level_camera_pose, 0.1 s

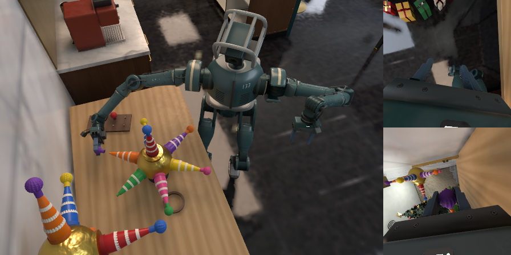R -507 1199 717, 17 2 -99, -3 100 1, 39. L 501 1065 689, -4 97 -24, -99 0 16, 66. Base. Camera 1334, -1 81 59, 100 1 0
R373800429517502401497600501039 L625766422496597476401500516066 B500500500

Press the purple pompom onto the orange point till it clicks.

R374800429517501402499600501035
